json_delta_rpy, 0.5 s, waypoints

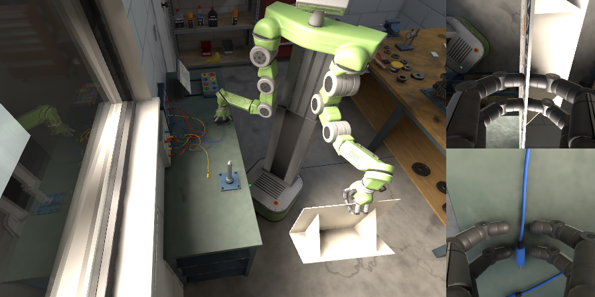R 127 -432 -3, 0 0 -100, 76 -65 0, 22, tips 19 -19 130, 18 19 131, -18 19 130, -18 -19 130. L 365 493 280, 0 1 -100, 70 72 1, 0, tips 18 13 129, 18 -2 128, -18 -2 129, -18 13 129. Base. Camera 1071 376 1250, -48 -41 -78, -64 77 -1

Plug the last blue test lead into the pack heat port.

{"right": {"position": {"x": -0.4, "y": 0.1, "z": -3.1}, "grip": 0.12, "thumb": {"thumb_x": 0.0, "thumb_y": 4.2, "thumb_z": 0.7}, "index": {"index_x": 0.0, "index_y": -5.2, "index_z": 0.7}, "middle": {"middle_x": 0.0, "middle_y": -4.1, "middle_z": 0.8}, "ring": {"ring_x": 0.0, "ring_y": 4.0, "ring_z": 0.7}}, "left": {"position": {"x": -0.1, "y": 0.5, "z": 0.7}, "rotation": {"roll": 0.1, "pitch": -0.2, "yaw": 0.0}, "thumb": {"thumb_x": 0.0, "thumb_y": -10.1, "thumb_z": -7.0}, "index": {"index_x": 0.0, "index_y": 16.0, "index_z": -13.9}, "middle": {"middle_x": 0.0, "middle_y": 17.0, "middle_z": -14.0}, "ring": {"ring_x": 0.0, "ring_y": -18.0, "ring_z": -12.9}}}
